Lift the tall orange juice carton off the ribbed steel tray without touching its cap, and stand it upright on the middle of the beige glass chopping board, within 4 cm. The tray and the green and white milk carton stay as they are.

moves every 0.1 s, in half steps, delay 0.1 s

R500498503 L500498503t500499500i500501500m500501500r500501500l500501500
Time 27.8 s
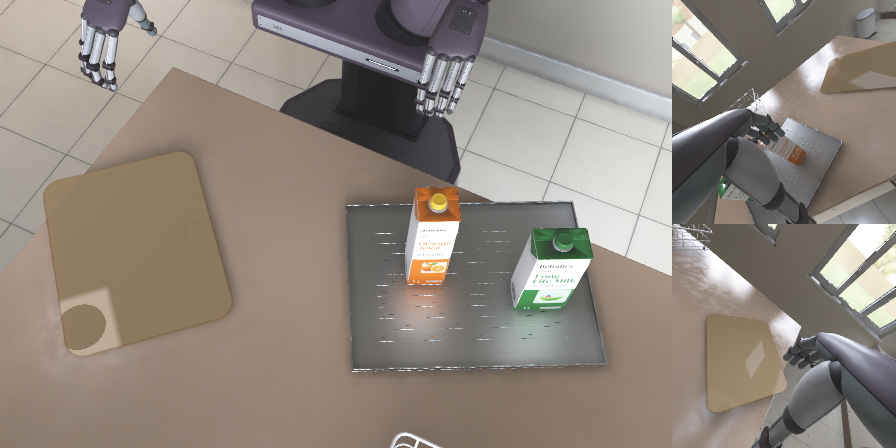C559 R419754491500600500457500410114t515476637i521609641m504609641r487610636l472611618e448696606 L549747474500600500543500591114t515524637i521391641m504391641r487390636l472389618e596696582

L504498495500498506500t500496502i500505500m500505500r500505500l500504502
L509496487502492513500t500495502l501504502
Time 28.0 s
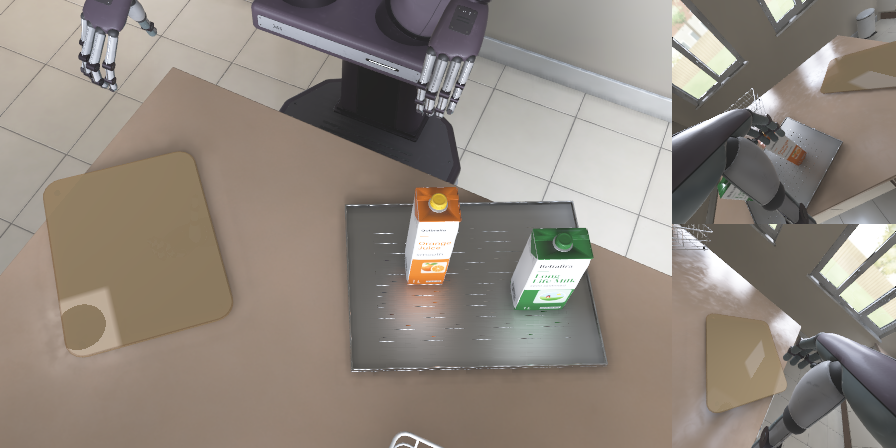C559 R419754491500600500457500410114t515476637i521609641m504609641r487610636l472611618e448696606 L549747474499600500542500591114t515523638i521393641m504393640r487392636l472391619e596696582

L521496468504486522500t500495502i500505500m500505500r500505500l500504502
L533496447506482529500t500493502i500501500m500500501r500503500
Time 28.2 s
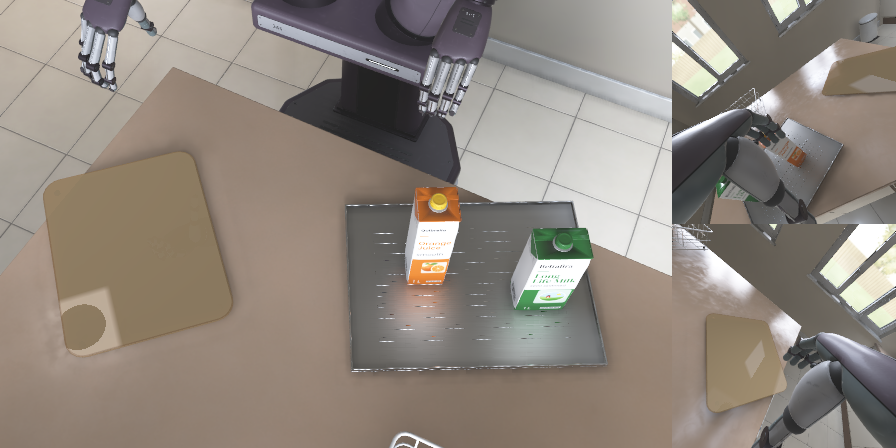C559 R419754491500600500457500410114t515476637i521609641m504609641r487610636l472611618e448696606 L550747471493600501539501592109t515519639i521396641m504396640r488395636l472394620e596696581

L543500424508480534500t500488503i500504501m500501500l500501500
L551506406508478536500t500498501i500502501m500501500
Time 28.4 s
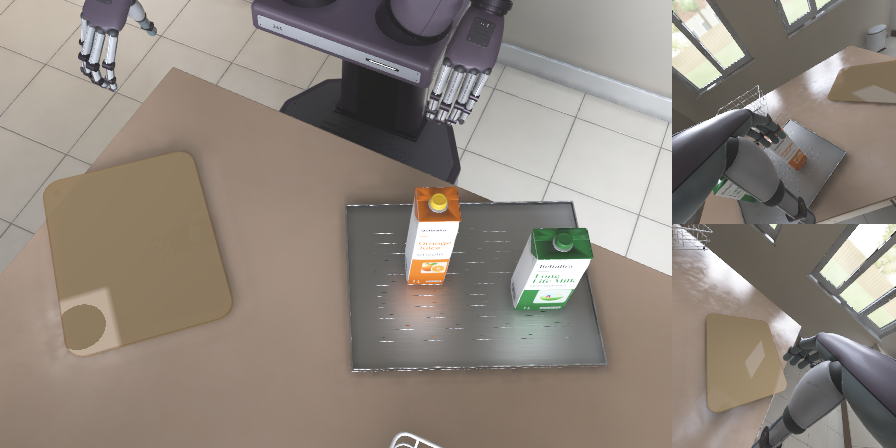C559 R419754491500600500457500410114t515476637i521609641m504609641r487610636l472611618e448696606 L553747465483598503533503594102t515513641i521397641m504396641r488397636l472395621e595696576

L557516396507476538500t500497501i500505500m500504499
L559526394507476541500t500507498i500499499m500501500
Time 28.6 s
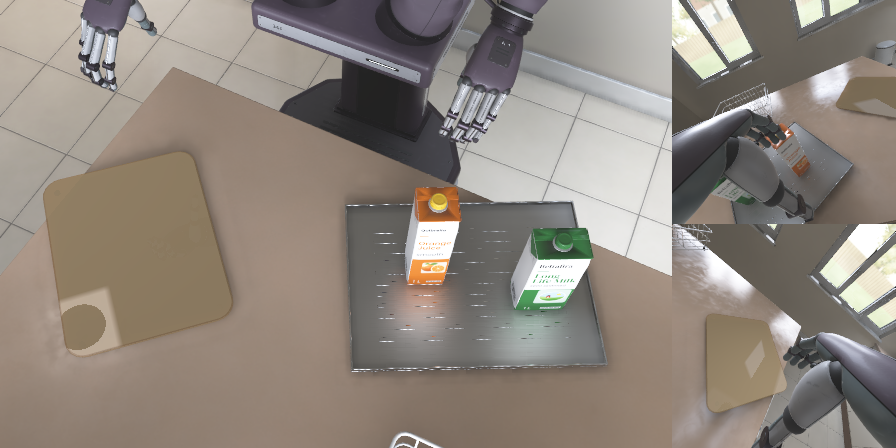C559 R419754491500600500457500410114t515476637i521609641m504609641r487610636l472611618e448696606 L556747458474596504528503596100t515513641i521399641m504397641r488397636l472395621e595696573

L557534396507476541500
L556542400507476541500
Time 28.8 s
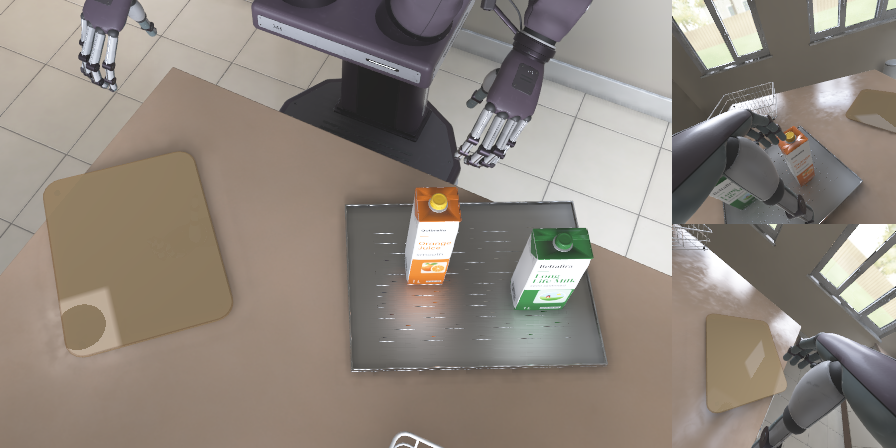C559 R419754490500600500457500410114t515476637i521609641m504609641r487610636l472611618e448696606 L561750448462592504520504598101t515515641i521400641m504398640r488397636l472395620e593696564

L550546410507476538500
L542544425505476537500
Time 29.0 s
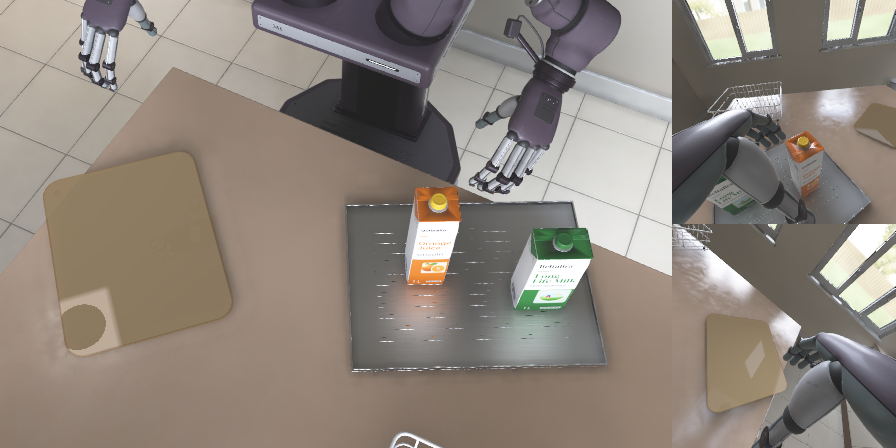C559 R419754490500600500457500410114t515476637i521609641m504609641r487610636l472611618e448696606 L566755436448585503510503599105t515518640i521398640m504398641r488397636l472395620e591699551

L532536446505480534500
L525526463505482528500
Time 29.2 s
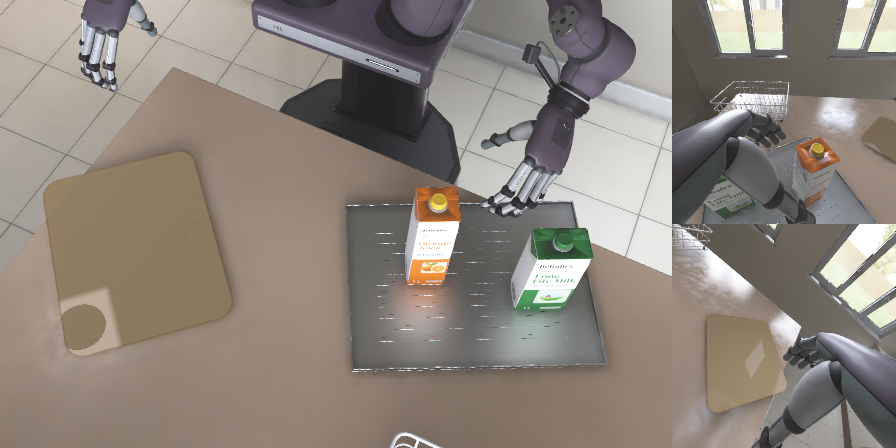C559 R419754490500600500457500410114t515476637i521609641m504609641r487610636l472611618e448696606 L568757432441581501505502600105t515518640i521398640m504398641r488397636l472395620e590700547

L514516481504488520500
hold
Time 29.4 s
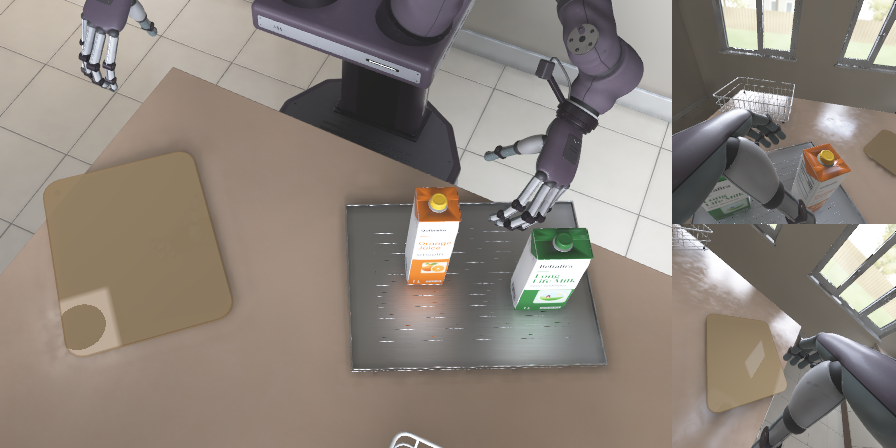C559 R419754490500600500457500410114t515476637i521609641m504609641r487610636l472611618e448696606 L570760428433574499499500600105t515518640i521398640m504398641r488397636l472395620e590702541

hold
L500498503499498502500
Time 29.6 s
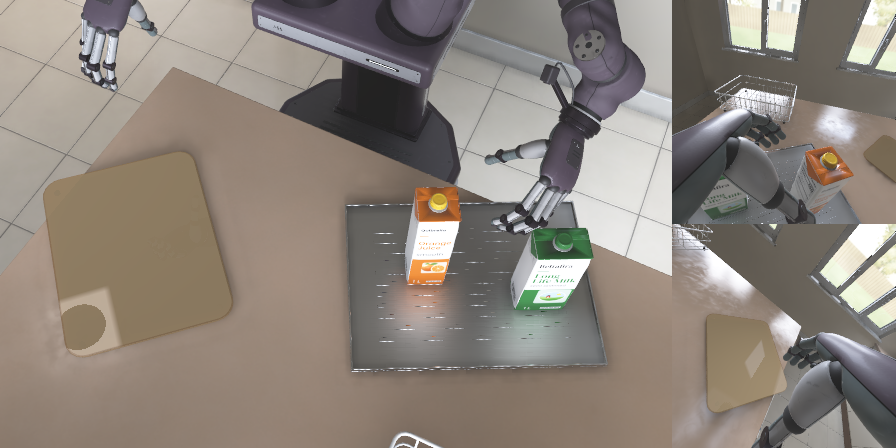C559 R419754491500600500457500410114t515476637i521609641m504609641r487610636l472611618e448696606 L570760427432573499498500600105t515518640i521398640m504398641r488397636l472395620e591702541

hold
hold
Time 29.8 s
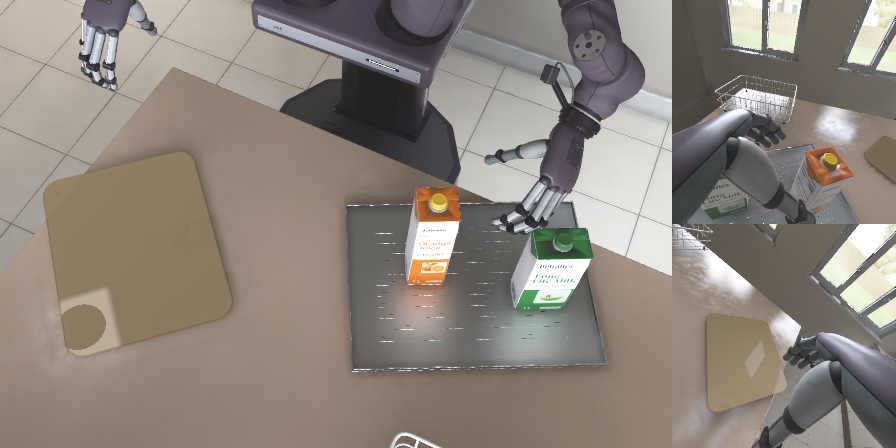C559 R419754491500600500457500410114t515476637i521609641m504609641r487610636l472611618e448696606 L570760427432573498498500600105t515518640i521398640m504398641r488397636l472395620e591702541

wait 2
L497496503
L498496506
L498496506
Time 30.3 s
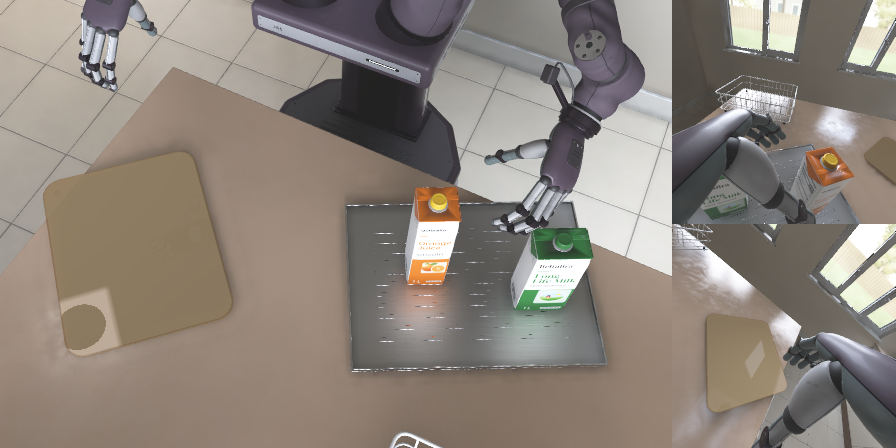C559 R419754490500600500457500410114t515476637i521609641m504609641r487610636l472611618e448696606 L570760427432573498498500600105t515518640i521398640m504398641r488397636l472395620e591702541

hold
L499496504
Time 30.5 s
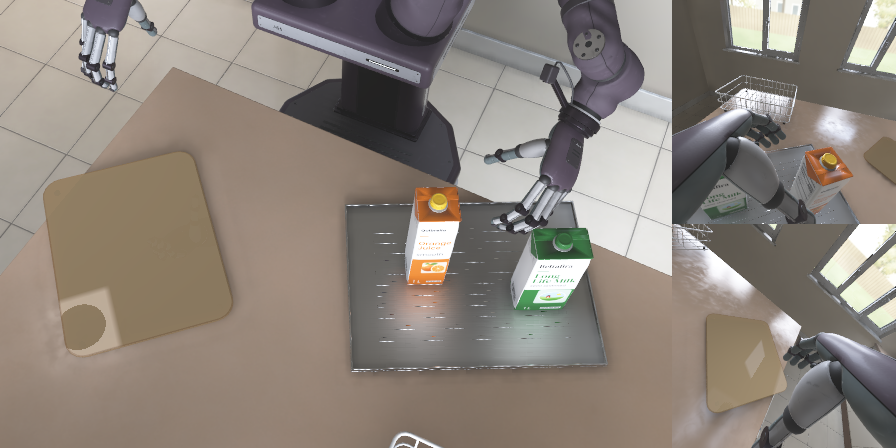C559 R419754491500600500457500410114t515476637i521609641m504609641r487610636l472611618e448696606 L570760428432573498498500600105t515518640i521398640m504398641r488397636l472395620e591702542

hold
hold
L486506501
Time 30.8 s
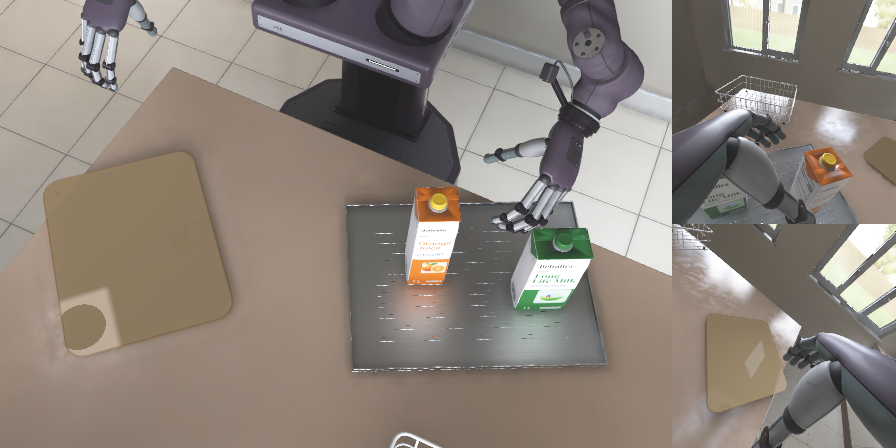C559 R419754490500600500457500410114t515476637i521609641m504609641r487610636l472611618e448696606 L570760428432573498498500600105t515518640i521398640m504398641r488397636l472395620e591702542

L469518499
L440542495
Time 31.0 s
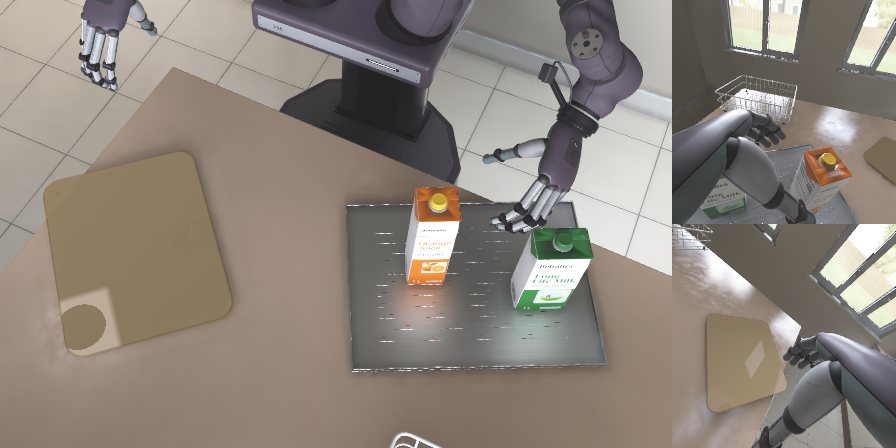C559 R419754491500600500457500410114t515476637i521609641m504609641r487610636l472611618e448696606 L568761428432573498497500600105t515518640i521398640m504398641r488397636l472395620e590702542

L422560495
L415570497
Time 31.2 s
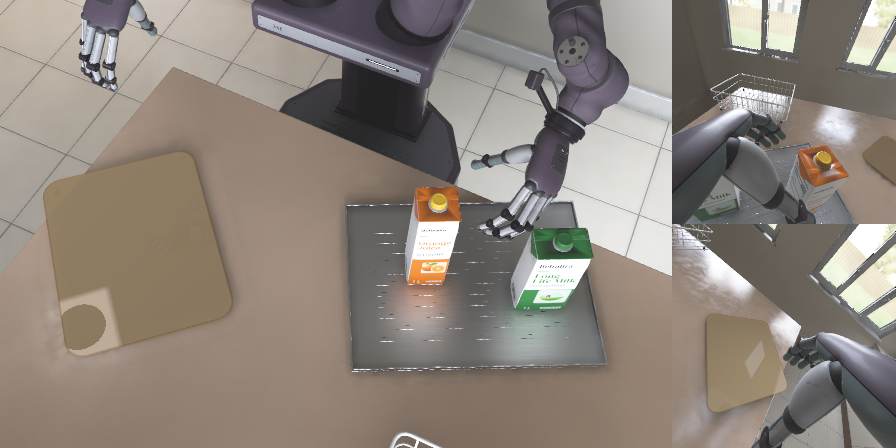C559 R419754491500600500457500410114t515476637i521609641m504609641r487610636l472611618e448696606 L561766427432573498498500600105t515518640i521398640m504398641r488397636l472395620e589702540

L425570500
L443554501
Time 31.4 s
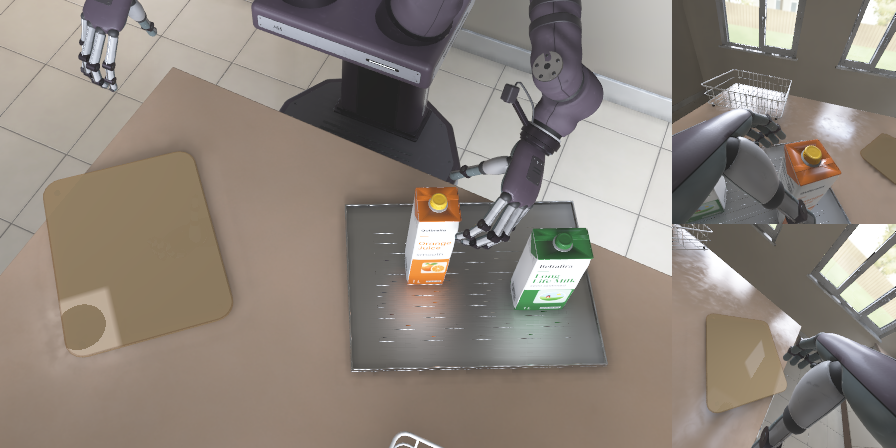C559 R419754490500600500457500410114t515476637i521609641m504609641r487610636l472611618e448696606 L554773426432573498498500600105t515518640i521398640m504398641r488397636l472395620e588703538

L463538502
L480518501
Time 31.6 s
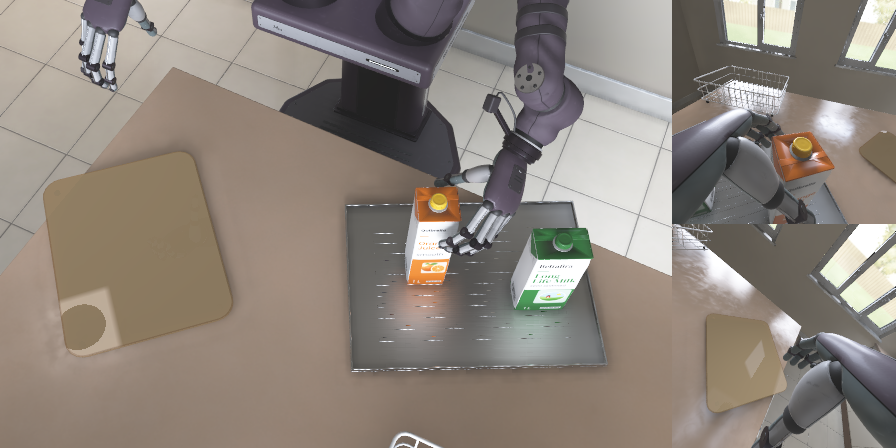C559 R419754490500600500457500410114t515476637i521609641m504609641r487610636l472611618e448696606 L550777426432573498498500600105t515518640i521398640m504398641r488397636l472395620e587703537

hold
hold
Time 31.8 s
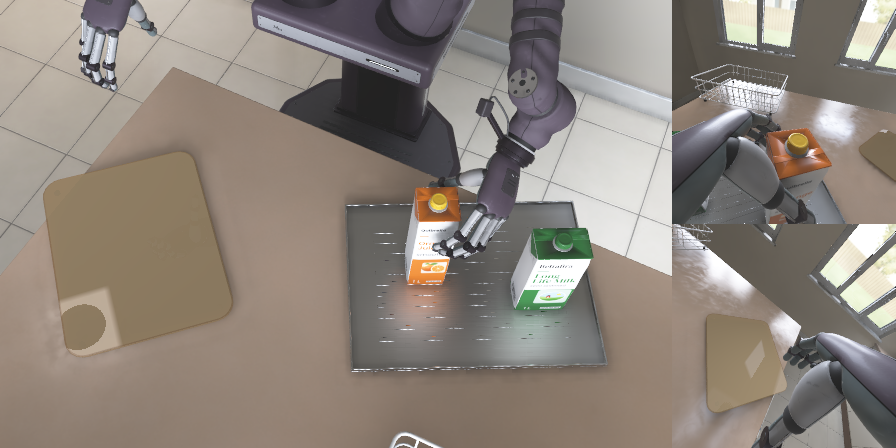C559 R419754490500600500457500410114t515476637i521609641m504609641r487610636l472611618e448696606 L549778426432573498498500600105t515518640i521398640m504398641r488397636l472395620e587704537

L500498503
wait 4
L502498501
hold
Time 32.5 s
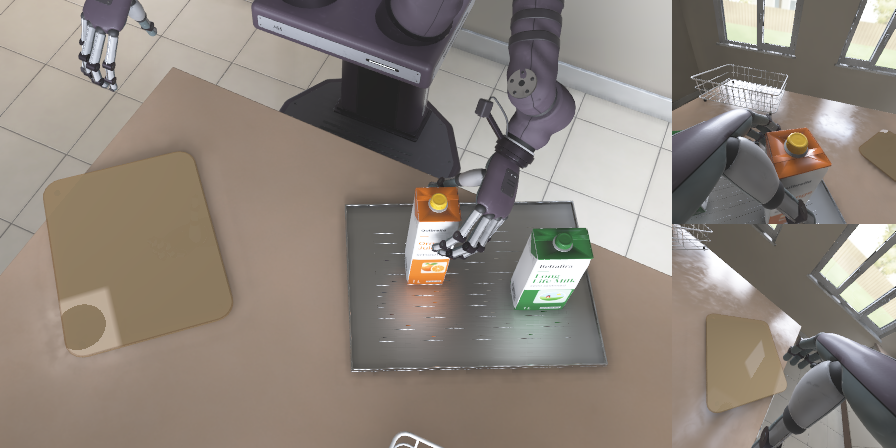C559 R419754491500600500457500410114t515476637i521609641m504609641r487610636l472611618e448696606 L549778426432573498498500600105t515518640i521398640m504398641r488397636l472395620e587704537

hold
hold
Lt500495500i500506500m500506500r500506500l500506500
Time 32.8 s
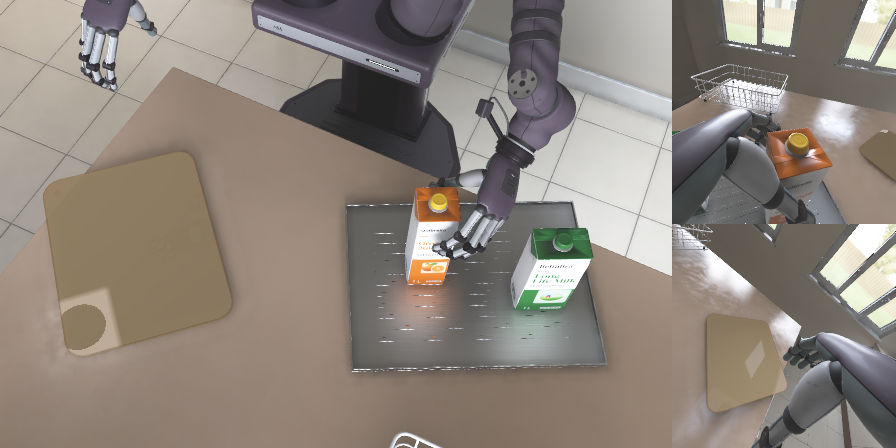C559 R419754490500600500457500410114t515476637i521609641m504609641r487610636l472611618e448696606 L549778426432573498498500600105t515518640i521398640m504398641r488397636l472395620e587704536

Lt500488500i500513500m500512500r500512500l500513500
Lt500488500i500513500m500512500r500512500l500512500
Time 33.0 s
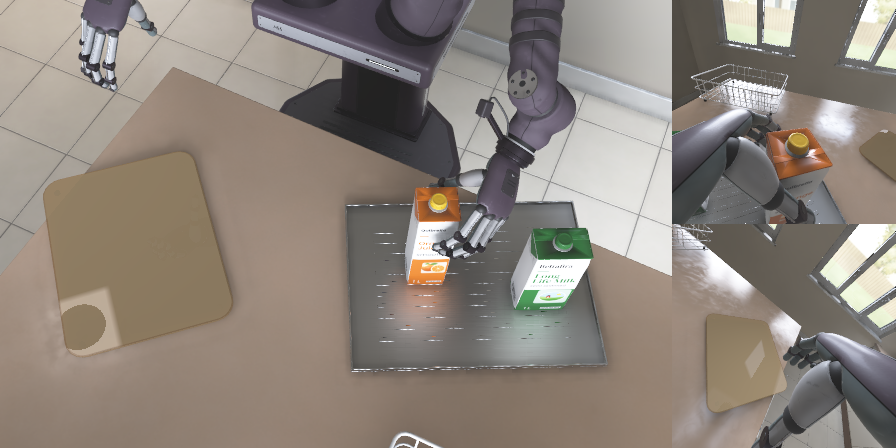C559 R419754490500600500457500410114t515476637i521609641m504609641r487610636l472611618e448696606 L549778426432573498498500600098t515514640i521402640m504402641r488401636l473400621e587704536

Lt500489500i500512500m500512500r500512500l500511500
Lt500489500i500512500m500512500r500512500l500512500
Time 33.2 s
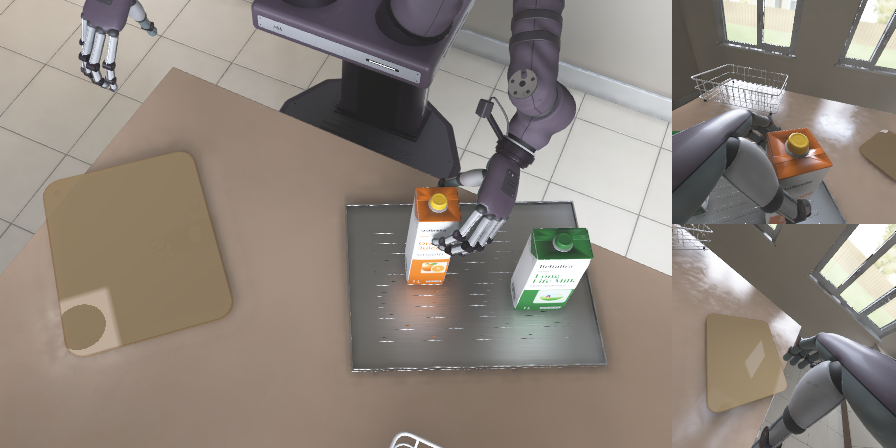C559 R419754490500600500457500410114t515476637i521609641m504609641r487610636l472611618e448696606 L549778426432573498498500600077t515504640i521413640m504412641r488412636l473410621e587704536

Lt500488500i500512500m500512500r500512500l500511500
Lt500489500i500499500m500503500r500511500l500510500
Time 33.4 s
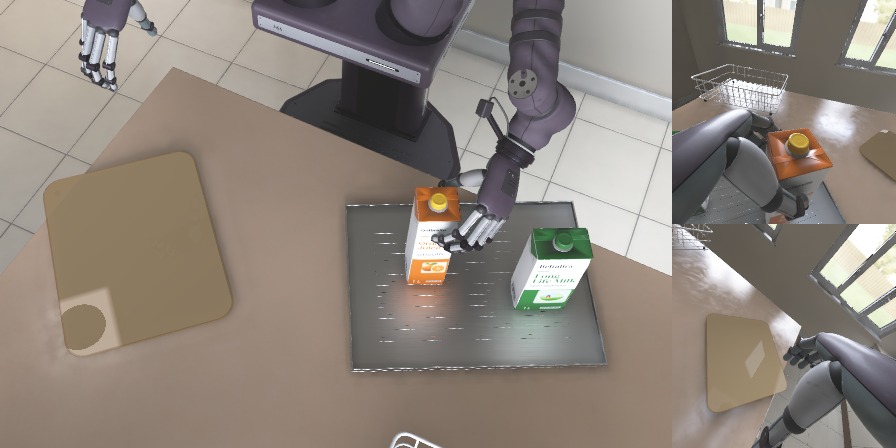C559 R419754490500600500457500410114t515476637i521609641m504609641r487610636l472611618e448696606 L549778426432573498497500600065t515498640i521419641m504419641r488420636l473419621e587704536

Lt500496500i500502499r500503500l500502500
Lt500484499i499510498m500504498r500502500
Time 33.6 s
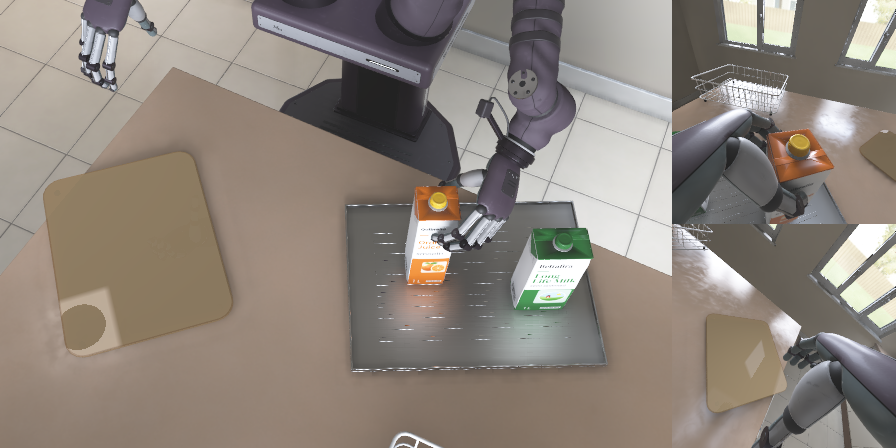C559 R419754490500600500457500410114t515476637i521609641m504609641r487610636l472611618e448696606 L550778426432573498497500600065t516497640i521417640m504418641r487421636l473423621e587704536

Lt501473497i499518497m500510497r501504499
L499496504t501469496i499519497m500510497r501505499
L499492504t501467495i499521496m500513497l500502500
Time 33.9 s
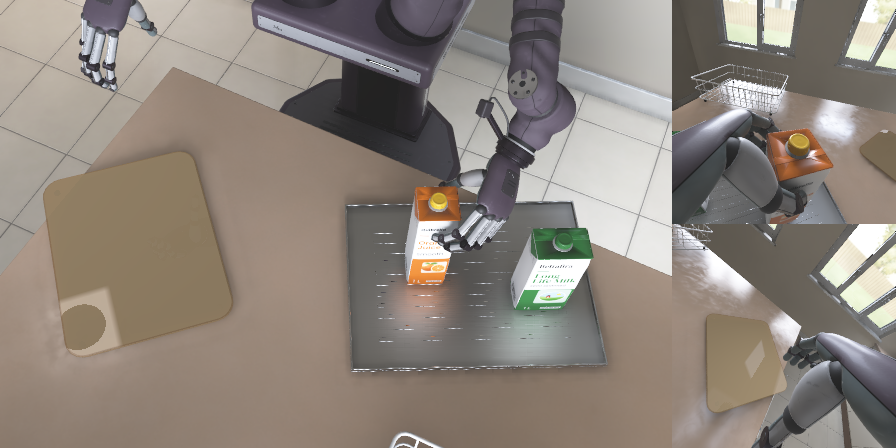C559 R419754490500600500457500410114t515476637i521609641m504609641r487610636l472611618e448696606 L549778426432573498498500600062t515496640i521419640m504419640r487421636l473421621e587704536

L499488504l500503500
L500476503
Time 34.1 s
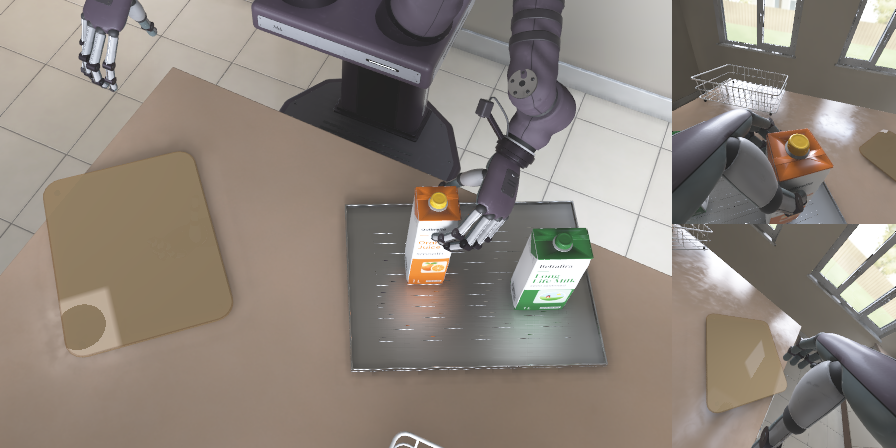C559 R419754490500600500457500410114t515476637i521609641m504609641r487610636l472611618e448696606 L549778426432573498498500600062t515496640i520420640m504419640r487421636l473423621e587703537

L500464503t502467495
L502450501
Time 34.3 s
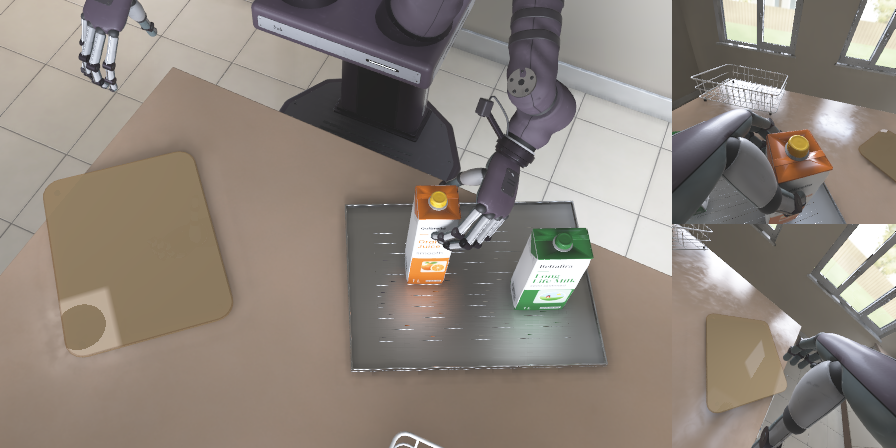C559 R419754490500600500457500410114t515476637i521609641m504609641r487610636l472611618e448696606 L549777426432573499498500600062t513496640i520420640m504419640r487421636l473423621e587703537

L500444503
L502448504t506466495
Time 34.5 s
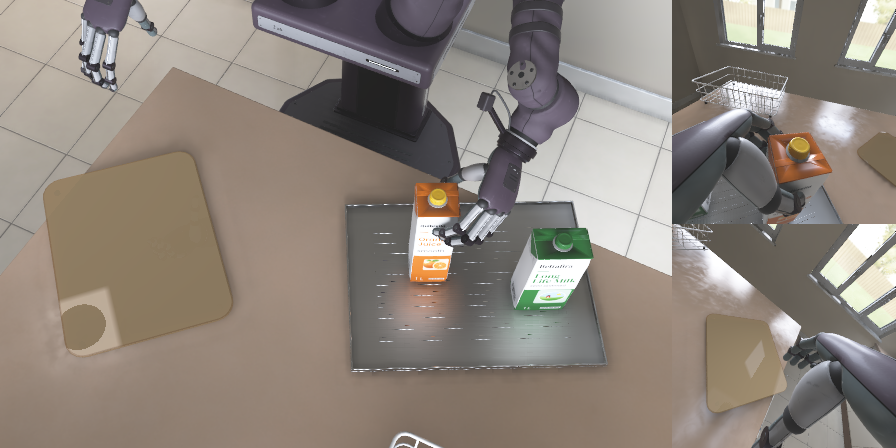C559 R419754490500600500457500410114t515476637i521609641m504609641r487610636l472611618e448696606 L550772426432573498497500600062t512496640i520420640m504419641r487422636l473424621e587702539

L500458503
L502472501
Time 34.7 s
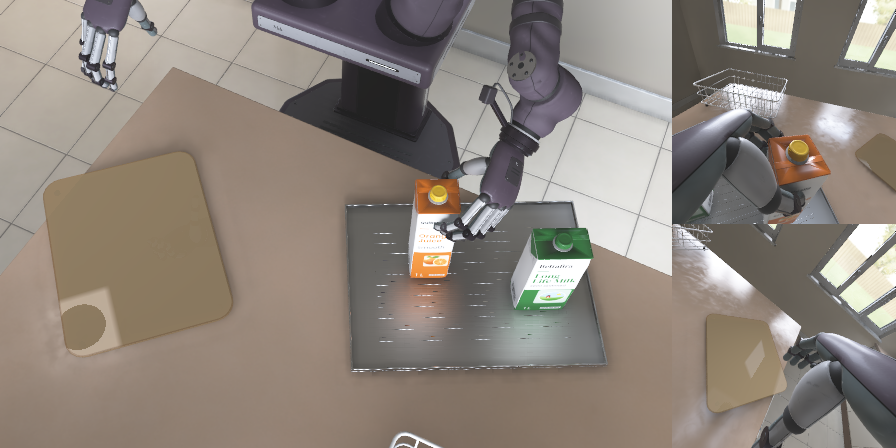C559 R419754490500600500457500410114t515476637i521609641m504609641r487610636l472611618e448696606 L549769426432573498498500600062t513496640i520420640m504419640r488423636l473424621e587702540

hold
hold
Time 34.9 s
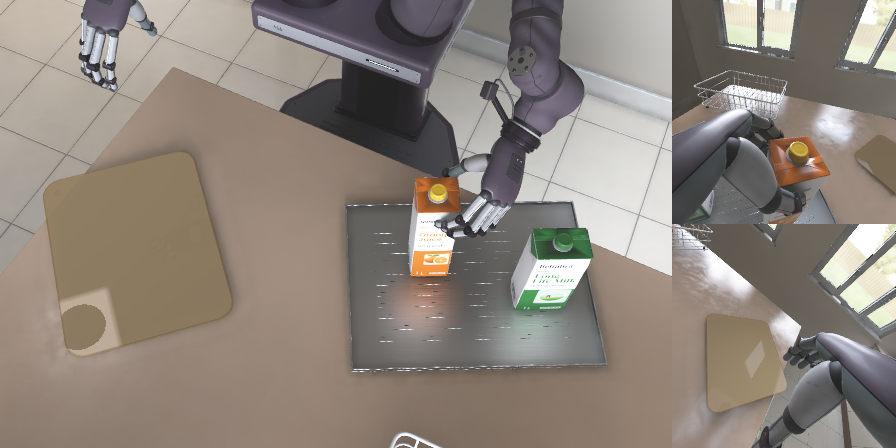C559 R419754490500600500457500410114t515476637i521609641m504609641r487610636l472611618e448696606 L550768426432573498497500600062t514496640i520420640m504419640r488423636l473424621e587702540

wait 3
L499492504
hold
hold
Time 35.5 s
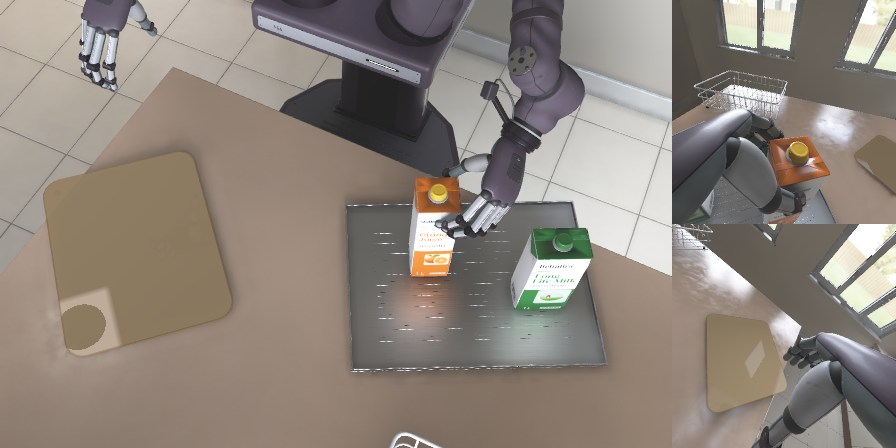C559 R419754490500600500457500410114t515476637i521609641m504609641r487610636l472611618e448696606 L549768426432573498498500600062t513496640i520420640m504419640r488423636l473424621e587702540

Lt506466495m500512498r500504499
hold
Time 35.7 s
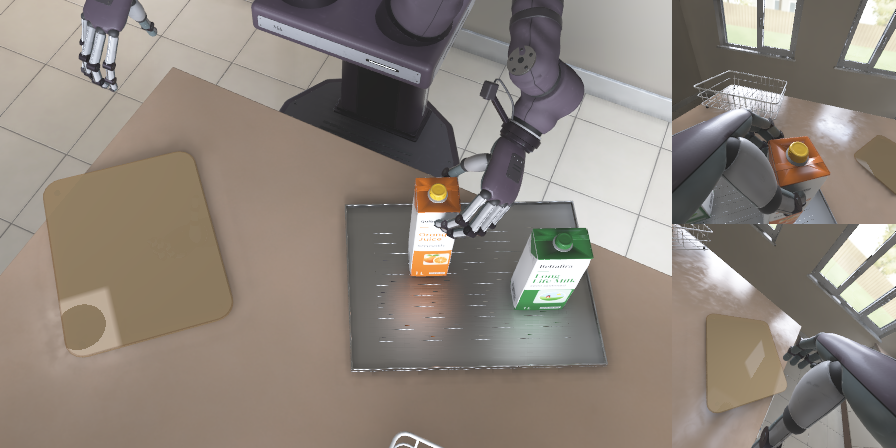C559 R419754490500600500457500410114t515476637i521609641m504609641r487610636l472611618e448696606 L549768426432573498498500600062t514496640i520420640m504419640r488423636l473424621e587702540

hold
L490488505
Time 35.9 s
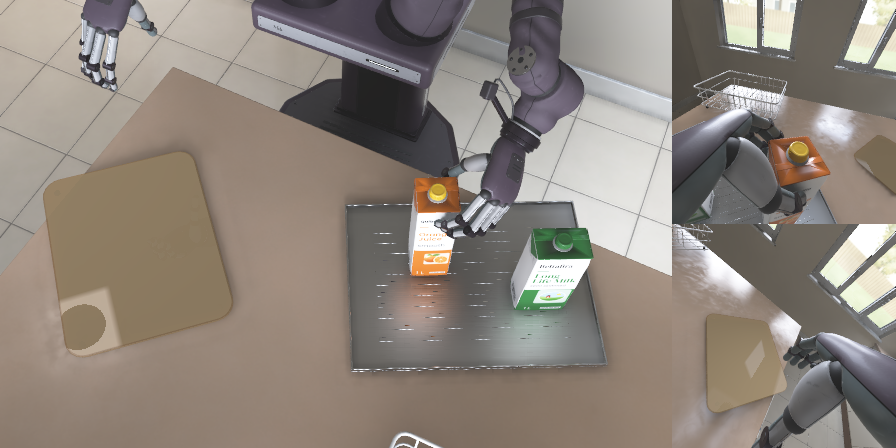C559 R419754490500600500457500410114t515476637i521609641m504609641r487610636l472611618e448696606 L549768426432573498498500600062t515496640i520420640m503420641r487423636l473424621e587702540

L476484506
L451482507
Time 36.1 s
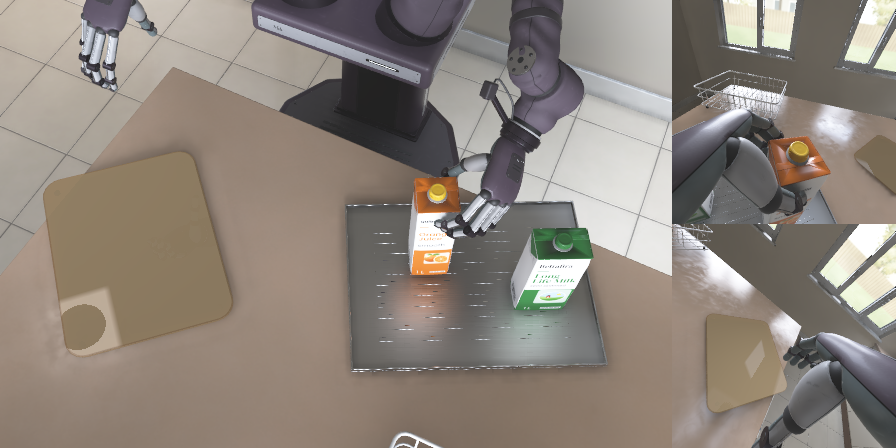C559 R419754490500600500457500410114t515476637i521609641m504609641r487610636l472611618e448696606 L549768426432573498498500600062t515496640i520420640m503420641r487423636l473424621e587701541

L425484509
L400488511
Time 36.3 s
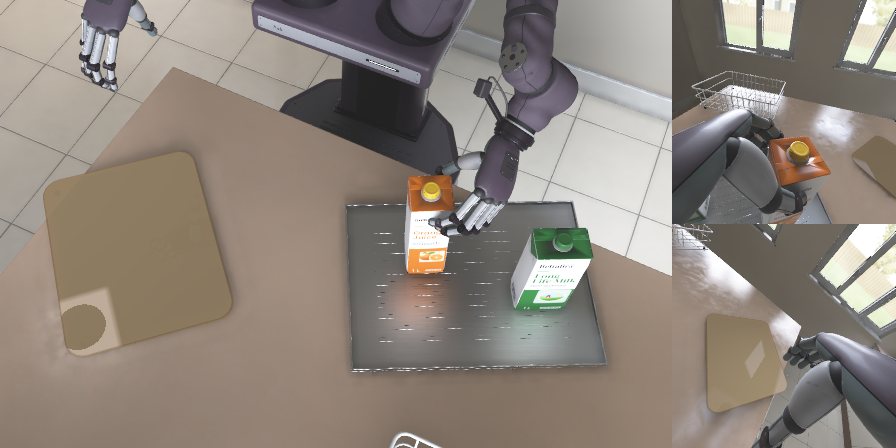C559 R419754490500600500457500410114t515476637i521609641m504609641r487610636l472611618e448696606 L546767426432573498497500600062t515496640i520420640m503420641r487423635l473424621e586701541

L382490513
L371490514
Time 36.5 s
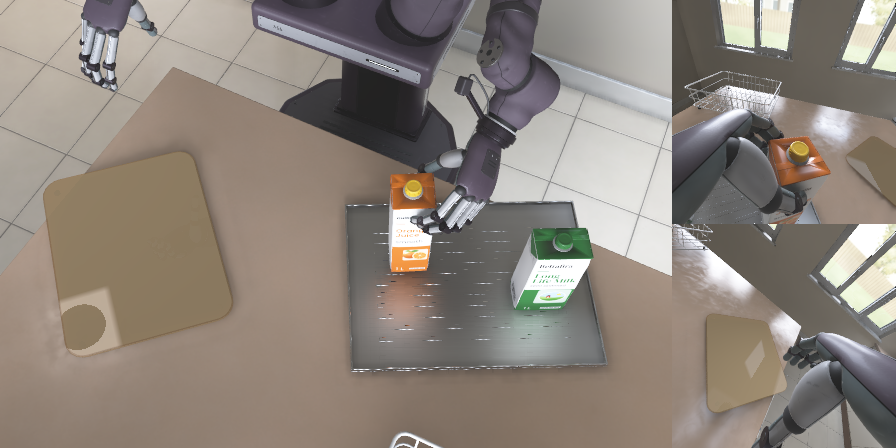C559 R419754490500600500457500410114t515476637i521609641m504609641r487610636l472611618e448696606 L534766427432573498498500600062t515496640i520420640m503420641r487423635l473424621e583700541

L365490514
L365490514
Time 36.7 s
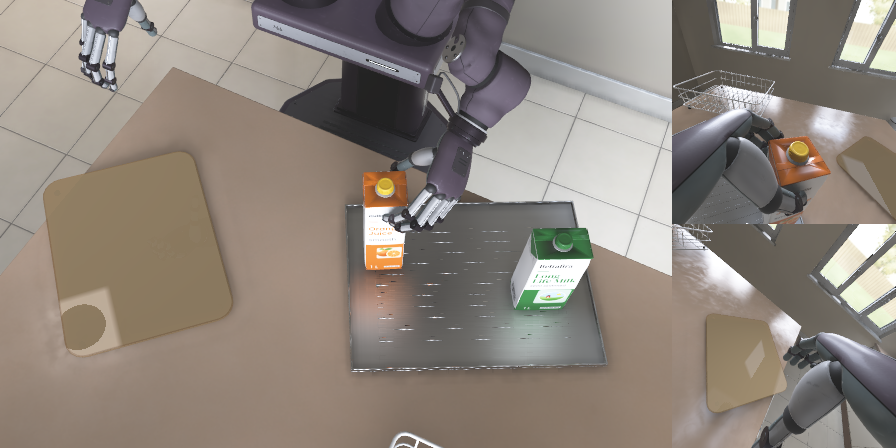C559 R419754490500600500457500410114t515476637i521609641m504609641r487610636l472611618e448696606 L522766428432573498498500600062t515496640i520420640m503420641r487424635l473424621e579700541

L365492514
L366490513
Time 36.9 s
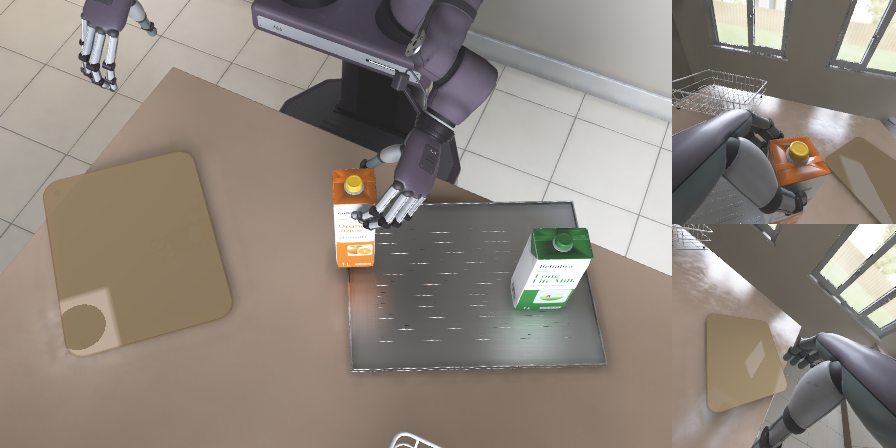C559 R419754490500600500457500410114t515476637i521609641m504609641r487610636l472611618e448696606 L510766429432573499498500600062t515496640i520420640m503420641r487424635l473424621e574699540

L365490514
L365490514
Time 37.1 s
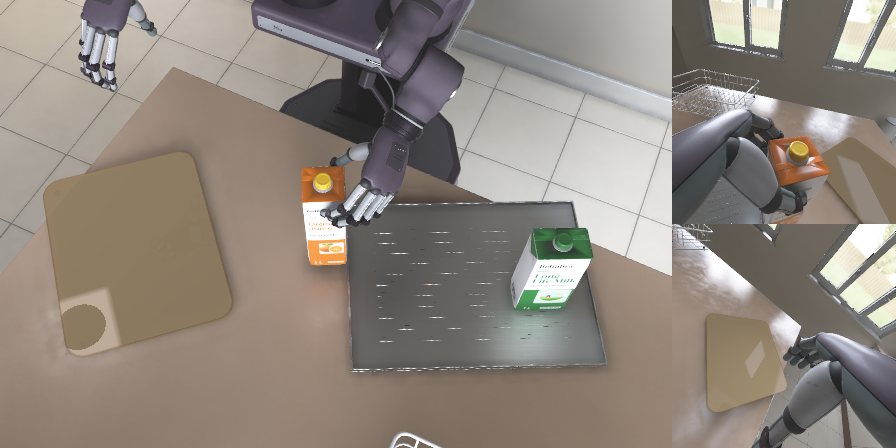C559 R419754490500600500457500410114t515476637i521609641m504609641r487610636l472611618e448696606 L498766430432573499498500600062t515496640i520420640m503420641r487424635l473424621e567699539

L365490514
L366490513i501520496m501511497r499503500
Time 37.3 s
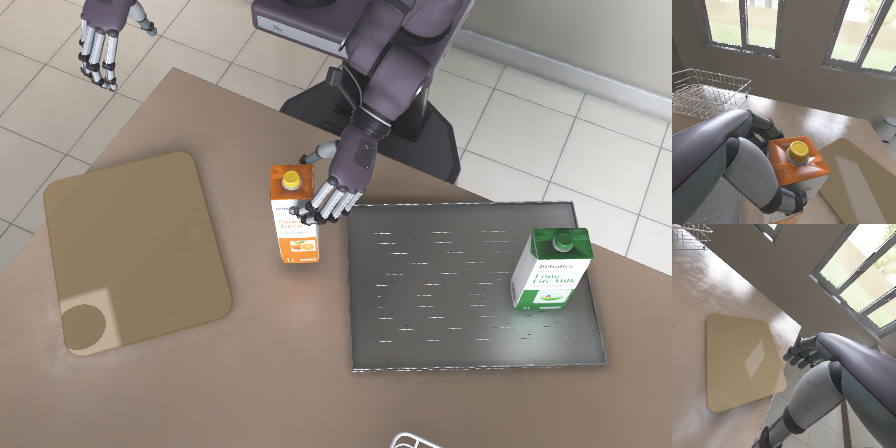C559 R419754490500600500457500410114t515476637i521609641m504609641r487610636l472611618e448696606 L485766431432573499498500600062t515496640i520420640m503420641r487424635l473424621e559700538

L366490513
L368492511
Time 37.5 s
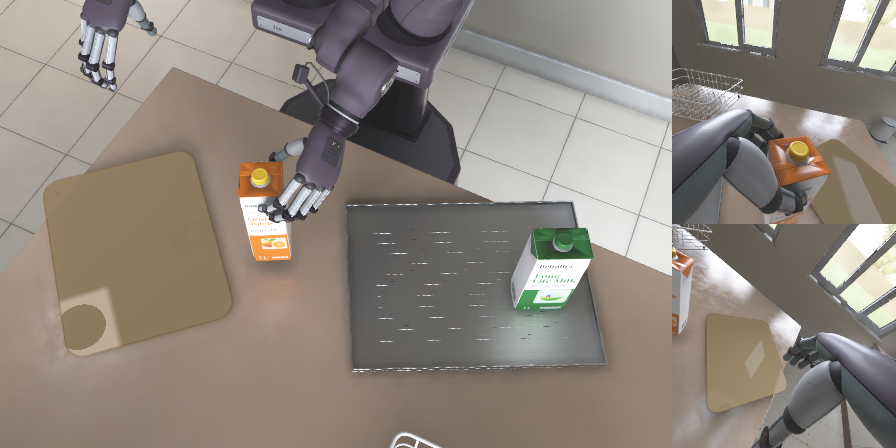C559 R418754491500600500457500410114t515476637i521609641m504609641r487610636l472611618e448696606 L473766432432573498498500600062t515496640i520420640m503420641r487424636l473424621e549701538

L366492513
L369492513
